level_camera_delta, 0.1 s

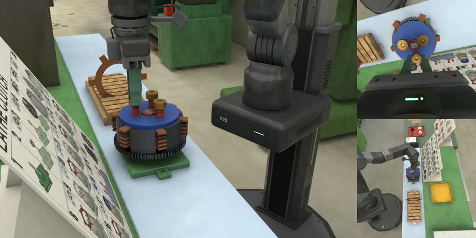R -83 285 696, 0 100 0, 24 0 -97, 24. Base. Camera 429, 0 43 90, 100 0 0

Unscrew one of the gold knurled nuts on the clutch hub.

R499501500500444500515 B500500500
